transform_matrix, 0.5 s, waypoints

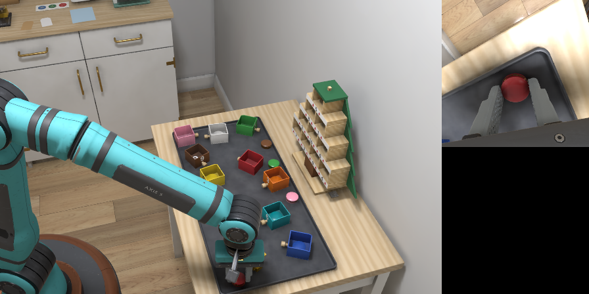R 638 -233 28, 0 0 -100, -98 17 0, 34. Camera 487 -849 1050, 13 72 -68, 98 -18 -1
matrix: -0.173 -0.985 -0.001 0.638 -0.985 0.173 -0.004 -0.233 0.004 0.000 -1.000 0.028; gripper: 0.034

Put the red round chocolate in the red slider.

matrix: -0.169 -0.986 -0.002 0.643 -0.986 0.169 -0.008 -0.217 0.008 0.000 -1.000 0.104; gripper: 0.031
